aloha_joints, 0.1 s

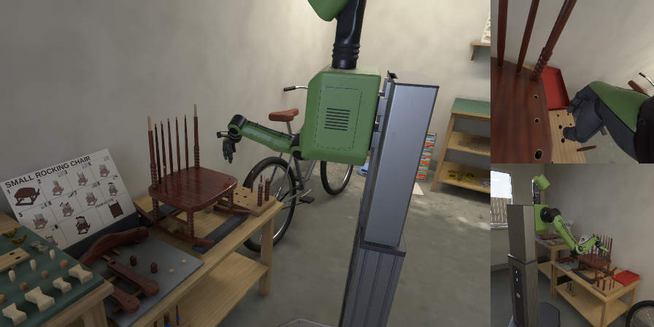R joints 16 31 90 -85 51, 523 -442 243, -3 -3 -100, 58 -82 1, 29, tips 15 25 124, 24 69 125, 6 69 125, -10 40 66. Torso joints 764. Base. Camera 17 917 838, 27 -88 -39, -95 -31 3
[0.271, 0.544, 1.579, -1.476, 0.894, 0.30, 0.015, 0.025, 0.124, 0.024, 0.069, 0.125, 0.006, 0.069, 0.125, -0.010, 0.040, 0.066, 0.764, 0.000, 0.000, 0.000]

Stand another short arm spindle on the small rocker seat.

[0.239, 0.612, 1.482, -1.428, 1.037, 0.30, 0.015, 0.024, 0.124, 0.024, 0.069, 0.125, 0.006, 0.069, 0.125, -0.010, 0.040, 0.066, 0.764, 0.000, 0.000, 0.000]
